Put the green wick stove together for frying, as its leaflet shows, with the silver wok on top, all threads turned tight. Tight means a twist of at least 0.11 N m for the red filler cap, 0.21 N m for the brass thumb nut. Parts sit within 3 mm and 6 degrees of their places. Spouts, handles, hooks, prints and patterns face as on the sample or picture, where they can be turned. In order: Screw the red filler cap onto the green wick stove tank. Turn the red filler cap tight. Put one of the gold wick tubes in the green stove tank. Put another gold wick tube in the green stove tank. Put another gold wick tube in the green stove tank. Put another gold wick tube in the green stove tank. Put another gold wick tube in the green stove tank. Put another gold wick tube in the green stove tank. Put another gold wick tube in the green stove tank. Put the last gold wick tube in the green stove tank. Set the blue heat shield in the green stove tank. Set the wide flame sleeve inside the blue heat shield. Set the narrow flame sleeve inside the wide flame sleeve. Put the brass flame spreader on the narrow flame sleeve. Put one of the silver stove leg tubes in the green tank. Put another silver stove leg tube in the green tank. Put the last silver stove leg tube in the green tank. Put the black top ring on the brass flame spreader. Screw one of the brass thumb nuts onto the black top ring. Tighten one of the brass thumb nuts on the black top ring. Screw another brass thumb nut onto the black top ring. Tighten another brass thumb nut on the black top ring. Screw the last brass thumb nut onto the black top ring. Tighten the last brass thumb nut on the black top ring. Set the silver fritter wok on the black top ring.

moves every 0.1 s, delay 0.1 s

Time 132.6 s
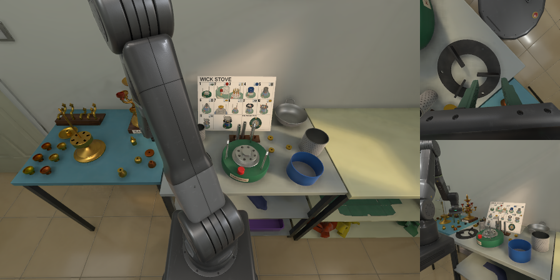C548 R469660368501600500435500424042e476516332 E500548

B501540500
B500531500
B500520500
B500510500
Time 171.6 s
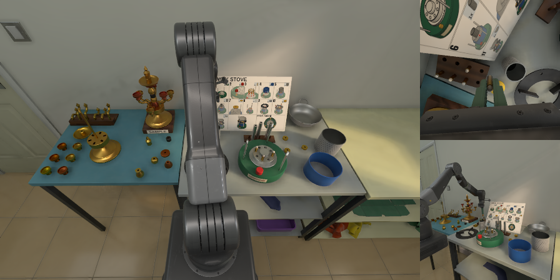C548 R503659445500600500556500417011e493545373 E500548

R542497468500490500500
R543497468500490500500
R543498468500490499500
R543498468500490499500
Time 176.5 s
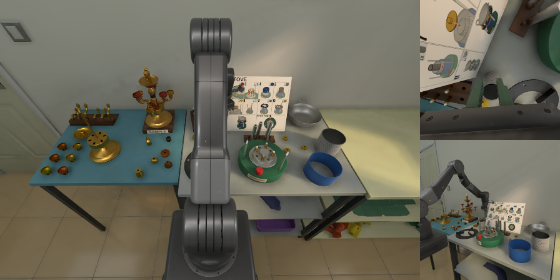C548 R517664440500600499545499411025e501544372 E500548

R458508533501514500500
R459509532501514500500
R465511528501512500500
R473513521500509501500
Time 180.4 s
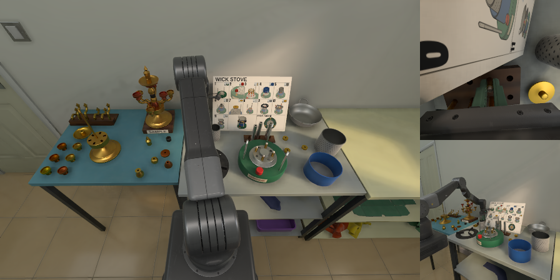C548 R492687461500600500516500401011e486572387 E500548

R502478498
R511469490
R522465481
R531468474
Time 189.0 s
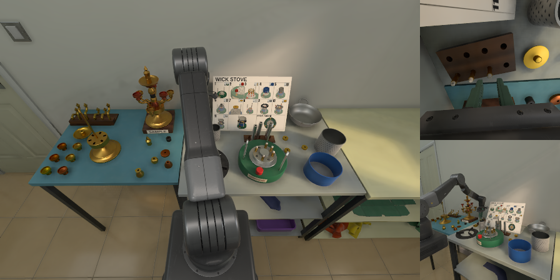C548 R480677460479598500503500400025e487565384 E500548

R500518499
R500512499
R500504499
hold
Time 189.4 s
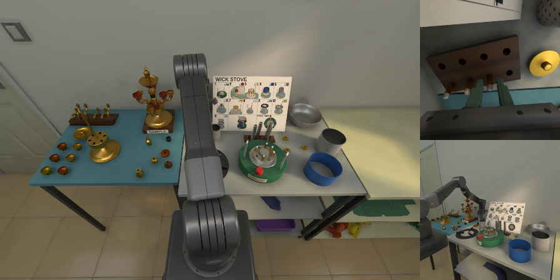C548 R480686459479598500503500400025e487570386 E500548

R501499499500500500494
hold
R500500499500500500494
R500499499
R500499499500499500494
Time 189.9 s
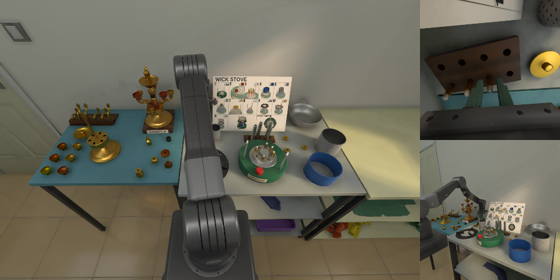C548 R480686459479598500503500400019e487570386 E500548

hold
R500499499500500500494
hold
hold
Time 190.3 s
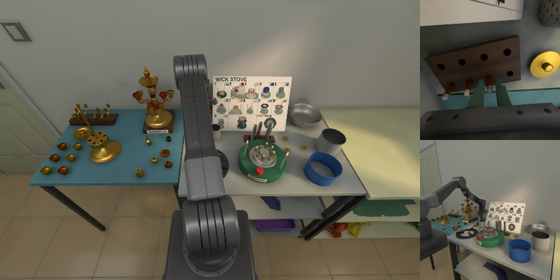C548 R480686459479598499503500400019e487571386 E500548

R501499499500500500495
hold
hold
hold
hold
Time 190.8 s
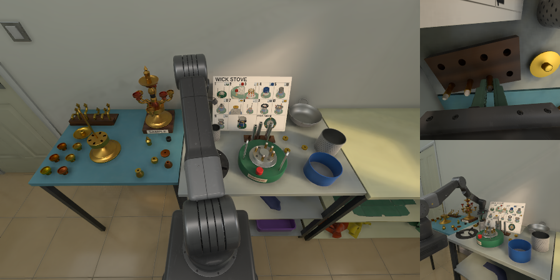C548 R480686459479598499503500400011e487571386 E500548

R500498499
R500489499500500500496
R502478497500500500504
R510470489
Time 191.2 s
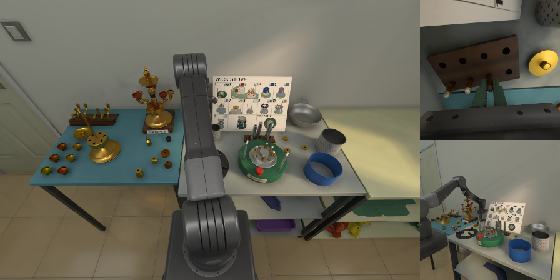C548 R480683459479598499503500400011e487569386 E500548

R520467480
R529470472
R534475467
R536479464
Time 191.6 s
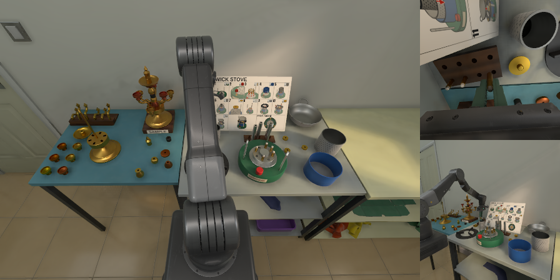C548 R489670450479598500503500400011e492555380 E500548

R537481464
R537481464
R536481463500501500500
R536482463
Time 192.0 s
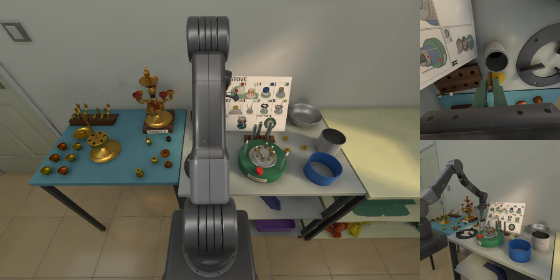C548 R505662434479598500503500400011e501541370 E500548

R537485463
R538489462
R538492462
R538495462
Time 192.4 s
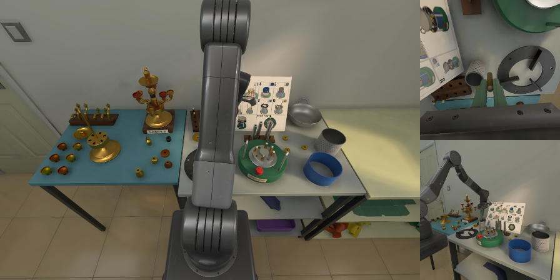C548 R522656418479598500502501400011e509531360 E500548

R538497461
R539498461
R539499461
R538500462
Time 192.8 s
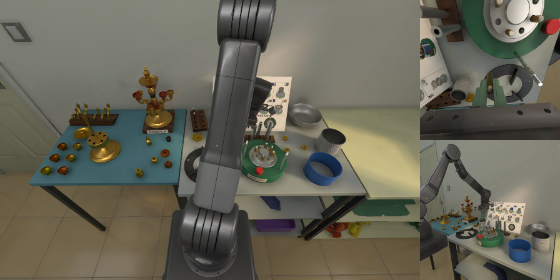C548 R539655402479598500502501400011e519526352 E500548

R536502463
R531505468
R524508475
R513511485
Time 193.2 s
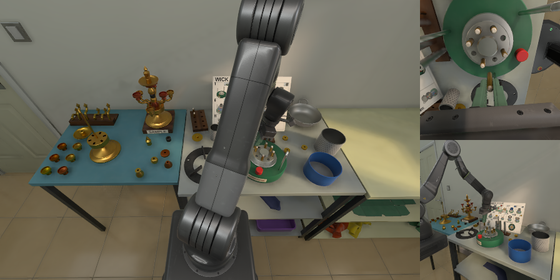C548 R553657387479598500502501400011e528524346 E500548

R504511494
R500507498
hold
hold
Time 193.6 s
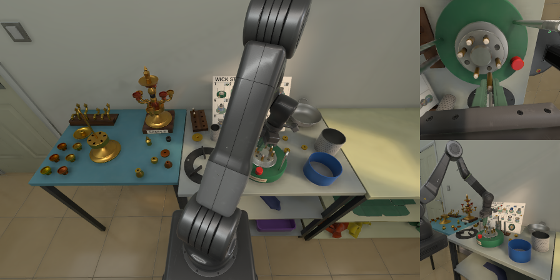C548 R556661384479598500502500400011e532526347 E500548

hold
hold
hold
R498499500
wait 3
R499507499500501500500
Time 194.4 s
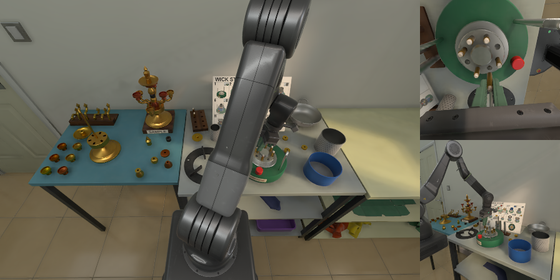C548 R556661385479598500502500400011e531526347 E500548

R499515499
R500515499
R500510499
R499507499
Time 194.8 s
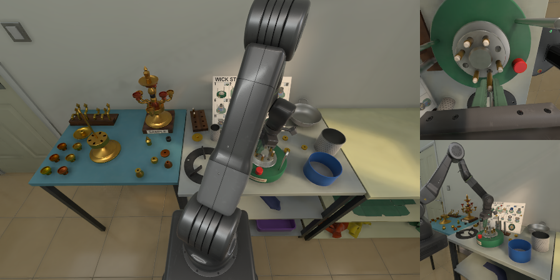C548 R556666385479598500501500400011e533529350 E500548

R499508499
R499511499
R499512499500500500510
R499507499500500500507
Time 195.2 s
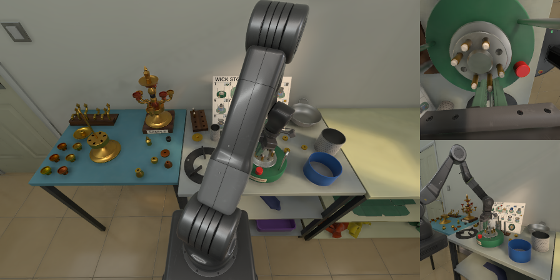C548 R556670385479598500501500400011e534531353 E500548

hold
hold
hold
hold
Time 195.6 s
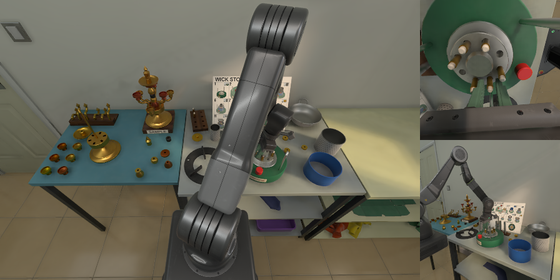C548 R556672385479598500501500400021e535533354 E500548

R500497499
R500485499
R497473501500500500507
R487472511500503500500
